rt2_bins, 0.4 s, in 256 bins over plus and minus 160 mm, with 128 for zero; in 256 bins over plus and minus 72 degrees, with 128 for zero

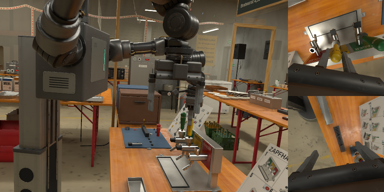R 437 -361 1170, 0 0 -100, 99 17 0, 110. L 541 136 1016, 0 0 -100, 27 96 0, 36. Base. Camera 409 -988 1287, -8 99 -15, 99 9 7

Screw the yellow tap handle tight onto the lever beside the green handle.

0 128 128 128 128 128 128 0 128 128 128 128 128 129 209 128 128 128
